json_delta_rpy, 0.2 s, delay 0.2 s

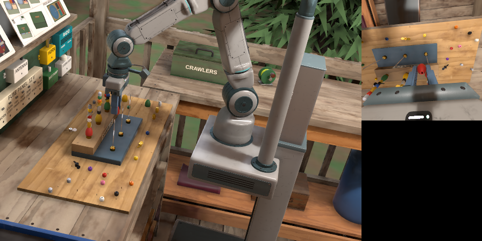R 435 250 182, 0 -1 -100, -9 100 -1, 22. Base. Camera 0 1448 865, 16 -86 -48, -96 -25 14

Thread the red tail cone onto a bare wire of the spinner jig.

{"arm": {"position": {"x": 0.0, "y": 1.4, "z": -0.5}, "grip": 0.00}}
